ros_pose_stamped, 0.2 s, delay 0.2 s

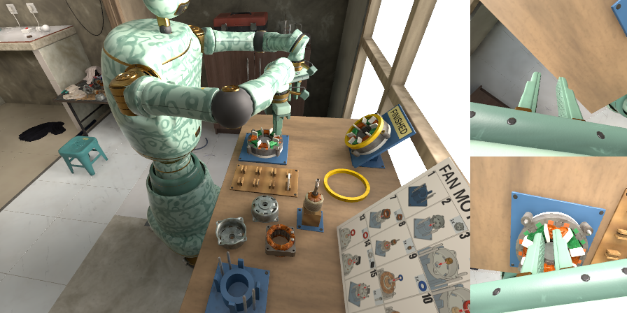R 490 -53 78, 1 -1 -100, 40 -92 1, 14. L 532 161 100, 0 0 -100, -82 -57 0, 24. Base. Camera 534 -807 593, -20 74 -64, 98 21 -7
right_pose: {position: {x: 0.4899, y: -0.0534, z: 0.0778}, orientation: {x: 0.979, y: 0.204, z: 0.004, w: 0.003}}
right_gripper: {position: 0.0138}
left_pose: {position: {x: 0.5322, y: 0.1614, z: 0.1000}, orientation: {x: -0.886, y: 0.464, z: -0.001, w: 0.001}}
left_gripper: {position: 0.0243}
base: {forward: 0.0000, left: 0.0000, turn_left: 0.000}

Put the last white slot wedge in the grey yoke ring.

right_pose: {position: {x: 0.5105, y: -0.1351, z: 0.0904}, orientation: {x: 0.907, y: 0.421, z: 0.000, w: 0.001}}
right_gripper: {position: 0.0168}
left_pose: {position: {x: 0.5320, y: 0.1611, z: 0.1002}, orientation: {x: -0.886, y: 0.464, z: -0.001, w: 0.001}}
base: {forward: 0.0000, left: -0.0001, turn_left: 0.000}
